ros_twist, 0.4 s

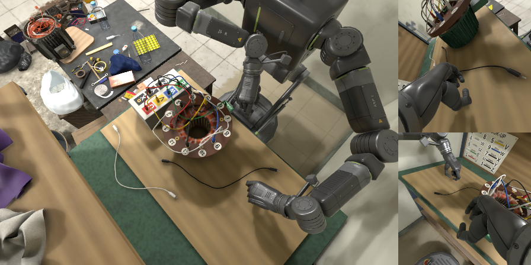R 303 152 154, -12 32 -94, 94 34 0, 14, tips 18 26 107, 17 68 108, 6 43 74, -10 40 66, -22 39 60. L 499 378 60, 0 0 -100, -24 97 0, 8, tips 17 -31 106, 18 -64 107, 6 -43 73, -10 -40 65, -21 -40 59. Base. Camera 687 294 832, -23 -29 -93, -74 67 -2

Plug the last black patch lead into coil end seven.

right_twist: {linear: {x: 0.000, y: 0.000, z: 0.000}, angular: {x: 0.00, y: 0.00, z: 0.00}}
right_gripper: {position: 0.015}
right_thumb: {thumb_x: 0.000, thumb_y: 0.000, thumb_z: 0.000}
right_index: {index_x: 0.000, index_y: 0.000, index_z: 0.000}
right_middle: {middle_x: 0.000, middle_y: 0.000, middle_z: 0.000}
right_ring: {ring_x: 0.000, ring_y: 0.000, ring_z: 0.000}
right_little: {little_x: 0.000, little_y: 0.000, little_z: 0.000}
left_twist: {linear: {x: -0.043, y: -0.113, z: -0.044}, angular: {x: 0.00, y: 0.00, z: -0.65}}
left_gripper: {position: 0.004}
left_thumb: {thumb_x: 0.000, thumb_y: -0.011, thumb_z: -0.005}
left_index: {index_x: 0.000, index_y: 0.010, index_z: -0.005}
left_middle: {middle_x: -0.002, middle_y: 0.000, middle_z: -0.001}
left_ring: {ring_x: 0.000, ring_y: 0.000, ring_z: -0.004}
left_little: {little_x: 0.002, little_y: 0.000, little_z: -0.001}
cmd_vel: {linear: {x: 0.000, y: 0.000}, angular: {z: 0.000}}
